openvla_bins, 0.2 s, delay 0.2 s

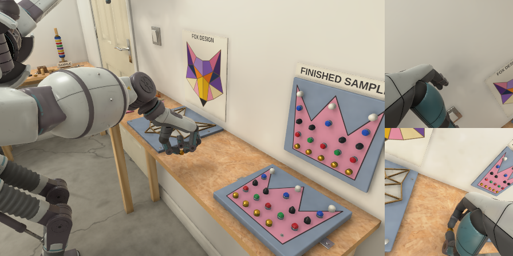R -32 82 849, 3 89 45, 99 -9 12, 0, tips 24 43 133, 27 72 135, 9 54 82. L -284 -560 1114, 33 73 59, -82 53 -20, 119, tips 22 14 152, 30 -130 154, 6 -130 154. Base. Camera 1346, -3 -89 -46

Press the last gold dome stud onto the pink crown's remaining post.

151 141 102 129 137 131 1 128 130 127 129 126 127 128 128 128 128 128 128 128 128 128 255 128 128 128 128 128 128 128 128 128 128 128 128
